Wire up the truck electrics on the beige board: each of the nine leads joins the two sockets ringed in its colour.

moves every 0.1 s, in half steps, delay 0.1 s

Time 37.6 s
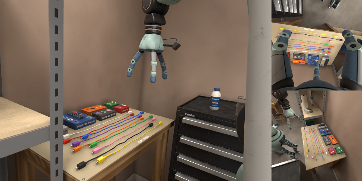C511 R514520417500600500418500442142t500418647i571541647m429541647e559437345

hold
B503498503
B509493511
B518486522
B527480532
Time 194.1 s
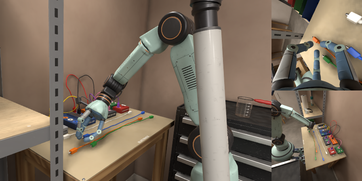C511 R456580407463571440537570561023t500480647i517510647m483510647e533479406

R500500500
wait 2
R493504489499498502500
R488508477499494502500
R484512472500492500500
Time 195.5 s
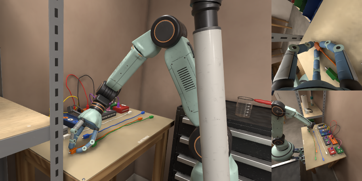C511 R452587399467571437533571563017t500484647i515508647m486508647e527482407

Rt500506496i489495494m511495493
Rt500504501i499501500m502500500
Rt500501502i501502501m500502501
Rt500496502i499502500m501502500
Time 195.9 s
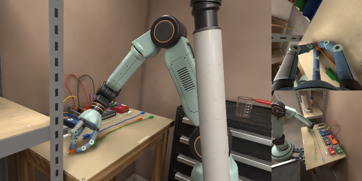C511 R452587399467571438533571563010t500489644i514506646m488505646e527482407

Rt500501498i492496496m509497496
Rt500507494i484492491m516492490
Rt500512493i481490489m519490488
Rt500509495
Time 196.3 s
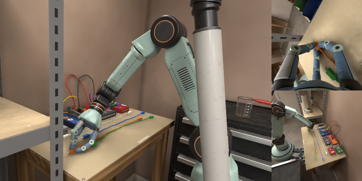C511 R452587399467571438533571563009t500490644i514505646m488505646e527482407

Rm518493489
Rt500506497i482494489
Rm519494489
Ri481494489
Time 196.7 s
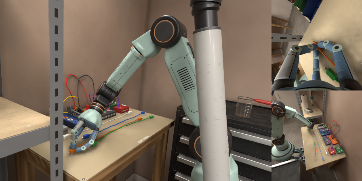C511 R452587399467571438533571563006t500492643i513504645m488503645e527482407

hold
hold
R500496500t500505497
R500490500
R497472503501498498500
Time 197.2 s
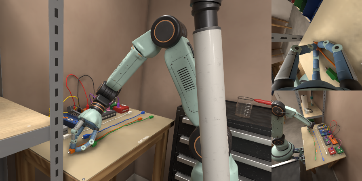C511 R452586399467571438533571562006t500492643i513504645m488504645e527482407

R495456506504494498500m520495489
R490450512515482494500i481495490
R482452519527472489500
R474460528537466486500
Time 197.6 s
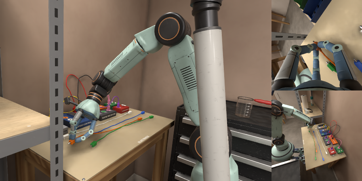C511 R450577401475577441529564571006t500492643i513504645m488504645e530480405

R471466533543460489500t500505498i480495489
R472474534546458491500
R472482534546458494500
R473488533545458498500
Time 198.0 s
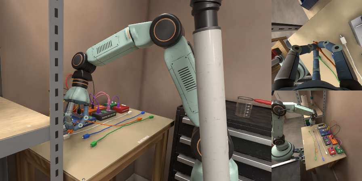C511 R445571409496594465508535593006t500493643i513505645m488504645e525482403

R475492531547458502500m521495488
R475492531548458508500
R475494531546458510500
R475496534545458514500t500504498
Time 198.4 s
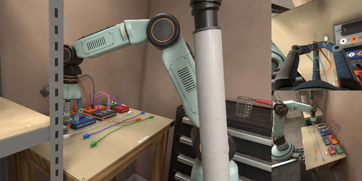C511 R439569417499600499477501597006t500493643i513505645m488504645e522483400

R475496534544458518500m521495488
R475498534542458521500i479495488
R474502535542458524500
R471506538538458526500
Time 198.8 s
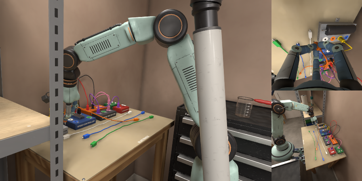C511 R433568426481594528450466580006t500493643i513505645m488504645e525480397

R467510537534460528500m521496488
R464516538527468524500t500503498
R461520535518476520500
R466518532508488512500
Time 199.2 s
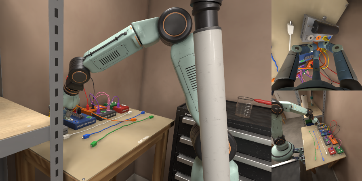C511 R424570435456580540441440554006t500492643i513505645m488504645e529479397

R473514527
R483508517
R491504508500500500500t500503499
hold
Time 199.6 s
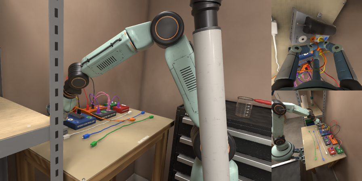C511 R419573439452578540441437551006t500492643i513505645m488504645e524481399

Rm522496488
hold
hold
Rt500502499
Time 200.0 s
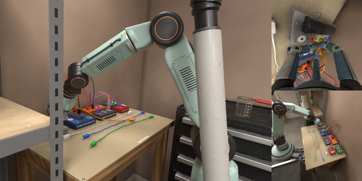C511 R419573439452578540441437551006t500492643i513505645m489504645e524481399

Rm522497488
hold
hold
hold
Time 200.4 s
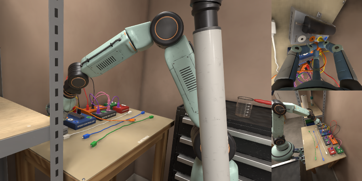C511 R419573439452578540441437551007t500492643i513505645m489505645e524481399

Ri479496488
hold
R500502500
R497508500503500500500
R494512501504500498500
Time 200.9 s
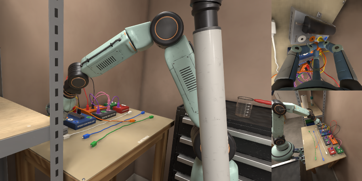C511 R419573439452578540441437551007t500492643i513505645m489505645e524481399

R497512500
R500512500501500498500t500501500
R500510500
R500510500i478496488
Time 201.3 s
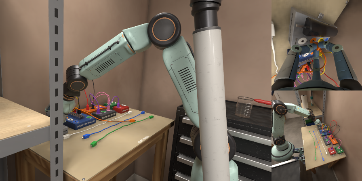C511 R418576440453577542440437549007t500492643i513505645m489505645e522483400

R500508500
R499508502
R499512502
R499512502
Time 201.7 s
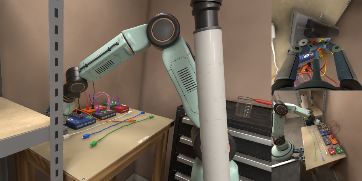C511 R418577440453577542440437549007t500493643i512506645m489505646e521483400

R497510500
hold
Rm522496487
Ri478495487
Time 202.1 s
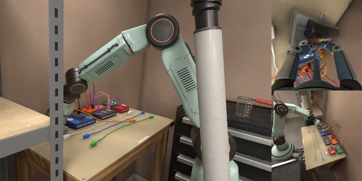C511 R418577440452577542441436549006t500493643i512506645m489506646e521483400

Ri485495492m515495492
R500504500500500500500i495499498m505499498
R500500500t500498500i501501500m499501500
Rt500496500i503502500m497502500
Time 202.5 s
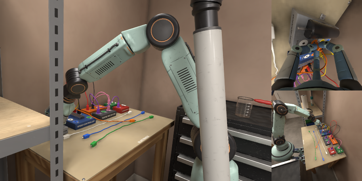C511 R418577440452577542441436549008t500493643i514506646m487506646e521483400

Rt500492501i504503500m496503500
R500500500t500491502i505504500m495504500
Rt500492503i503503501m496503501
Rt500494502i501501501m498502501
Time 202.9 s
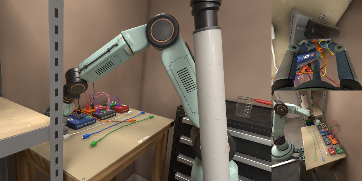C511 R418577440452577542440436549021t500485645i518509646m483509646e521483400

R499498502498500496500
R498490506490500487500i499500500
R495482506478502477500
R492480509465502467500
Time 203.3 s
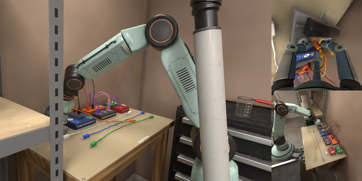C511 R418576440458582538437443553025t500480646i518510647m482510647e520483400

R488482508457500457500t500503500i497498500m503498500
R486486507457498457500t500504500i496498500m504497500
R486492507462498464500t500507500i493496500m504497500
R493496505475498477500t500504500i496498500m505498500
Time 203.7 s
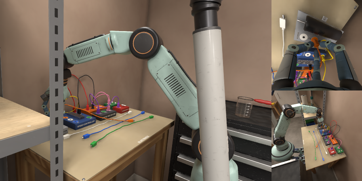C511 R416573441485598511425482564019t500483646i515509647m484509647e509492406

Rt500504500i496497500m505498500
Rt500504500i496498500m505498500
R500500500t500505498i493496496m507496496
Rt500501501i498499500m502499500
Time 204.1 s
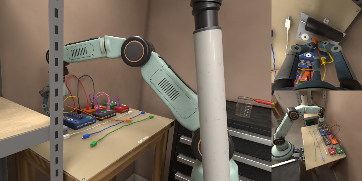C511 R416572441492600503424492564008t500489646i510506647m489506647e503499410

Rt500506497i491495495m509495495
R501500498t500508496i488494493m512493493
R503502497t500509495i487493492m514492492
R503502497t500504498i492496496m508496496
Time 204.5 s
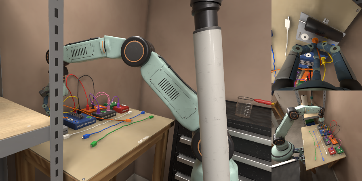C511 R416573441492600504424491564002t500491645i508504645m492504646e503499410

R504506498t500503499i494497497m506497497
R501510498
R501516498
R498522499
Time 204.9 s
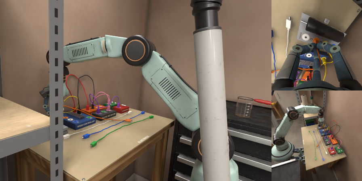C511 R417573441491600504424491564002t500491646i508504645m492504645e503499409

R497526500
R497532500t500504498i493497497m507496497
R497528500i494498497m506497498
R498524499i493497497m507497497
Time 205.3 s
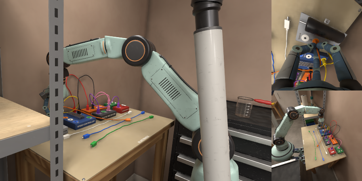C511 R417574441491599504424490564002t500491646i508503645m492504645e503499409

R498514499t500506497i491497496m508496496
R501506498i490496496m509495496
R501498498t500507496i490495495m510495495
R501496498t500504497i493497496m507497496
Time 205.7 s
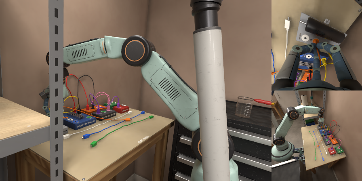C511 R417574441491600504424491564002t500491645i508504645m492504645e503499409

R500494500t500497500i501501499m499501499
Rt500491502i507505501m493505501
Rt500490502i509506501m492505501
Rm491506502
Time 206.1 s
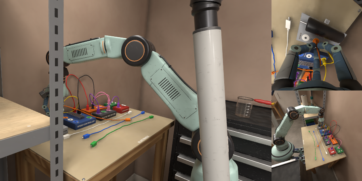C511 R417573441492600503424491564010t500486646i511506646m489506645e503499409

Rm493504501
Rm495503501
hold
hold
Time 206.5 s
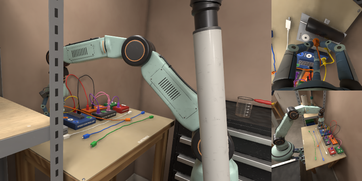C511 R417573441492600504424491564025t500481647i517510647m481511647e503499409

R500494500m500501500
R501488498m501500500
R510474498
R524462499498500499500m502499500
R544458510495494493500
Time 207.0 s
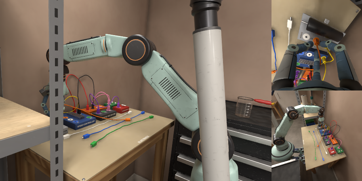C511 R417570441492600504424491564024t500481647i517510647m481511647e504498409

R561460524493486489500m502499500
R575472541488478483500
R583486553486470476500
R584498561486466470500
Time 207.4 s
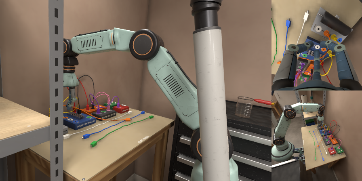C511 R430562445499600498418500557023t500481647i517510647m483510647e510493411

R580508560485464467500
R576514559487462466500
R576516559489462463500
R574520558494462464500
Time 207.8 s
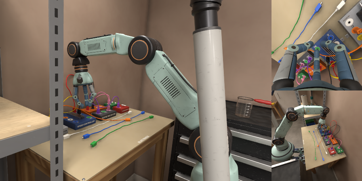C511 R449562458523597490409525532023t500481647i517510647m483510647e508498419

R574522558496462463500
R574524558498462462500
R574528558499462463500
R575534556502464466500
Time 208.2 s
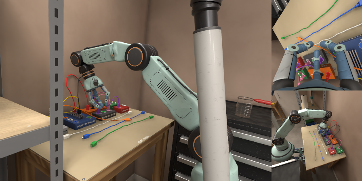C511 R466566471549587496413550505023t500481647i517510647m483510647e506504424

R572536551506468471500
R561538542506474477500
R549540532504480483500
R533536519503488490500
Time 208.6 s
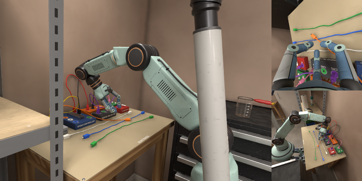C511 R481573482566574511427567487023t500481647i517510647m483510647e507503425

R520528511
R509516505501498498500
hold
hold
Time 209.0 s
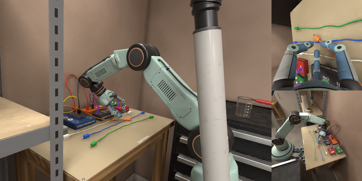C511 R487579485569571515431571484023t500481647i517510647m483510647e508503426

hold
hold
R512502502
R524506502
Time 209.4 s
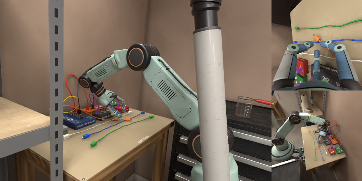C511 R487580485569571516431571484023t500481647i517510647m483510647e508503426

R532508503500502500500
R533510504
R532514503500502500500
R527518502
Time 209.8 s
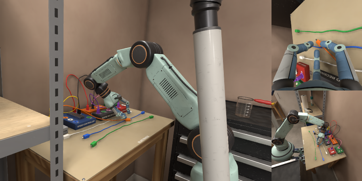C511 R494582486569571515431571485023t500481647i517510647m483510647e511501426

R520518501
R513516503
R509514502
R503512500
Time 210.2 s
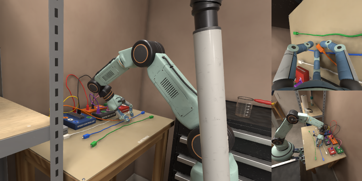C511 R498586486569571515431571485023t500481647i517510647m483510647e512500426

R494506498
R488504498
R487502497i499500500
R487502497
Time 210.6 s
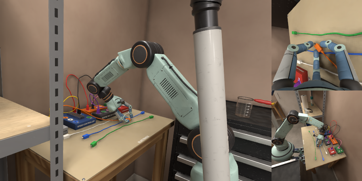C511 R497586486569571515431571485022t500481647i517509646m484508646e511500426

Rm500503500
hold
Rt500505500i496498501m504501501
Rm504500501
Rt500502500i499500500m501501500
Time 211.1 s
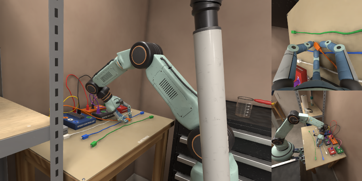C511 R495587486569571515431571485020t500482647i516508646m484507646e510501426

R500502500t500506498i493496497m508497497
Rt500505500i498500500m502501500
Ri499500500m501502500
Rt500499501i499501500m501502500
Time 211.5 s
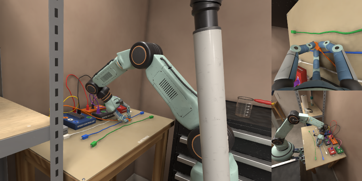C511 R495587486569571515431571485012t500488646i513506647m486506646e510501426

Rt500505497i490495495m510497496
Rt500511494i483491491m517492492
Rt500515492i478489487m521490488
hold
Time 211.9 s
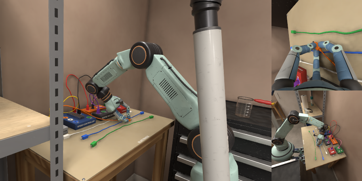C511 R495587486569571515431571485009t500491645i512505646m487505646e510501426

Rt500512493i480491488
hold
Rm520491488
hold
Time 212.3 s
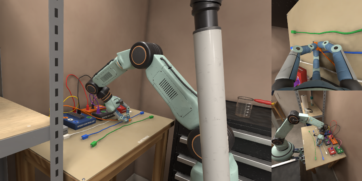C511 R495587486569571515431571485007t500492645i512504646m488505646e510501426

hold
R500498500
R498490499
R493474496499502502500
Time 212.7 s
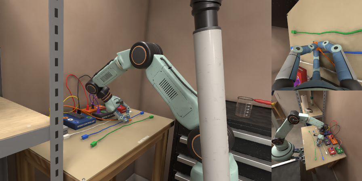C511 R495586486569571515431571485006t500493645i512504646m488505646e510501426

R486458491499504504500
R473452483498510512500
R458452476497518523500
R446460468496526533500
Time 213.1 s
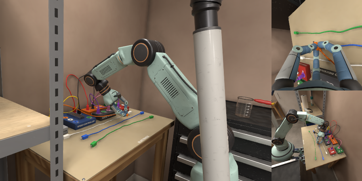C511 R489576482563577509423563490006t500493644i512504646m488505646e513498424

R438468462497532539500
R436476461500534541500
R438484462501534542500
R439486463503536544500
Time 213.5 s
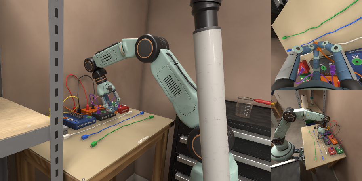C511 R476571474541591497409541507006t500493644i512504646m488505646e515495422

R441490462507536545500
R442494463511536543500
R442494460514536543500
R444496462517536542500
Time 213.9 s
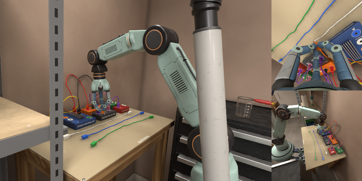C511 R462570466509600497407510534006t500493644i512504646m488505646e522488416

R442496463518534541500
R441496462521534541500
R439498463524534537500
R435498462526534534500
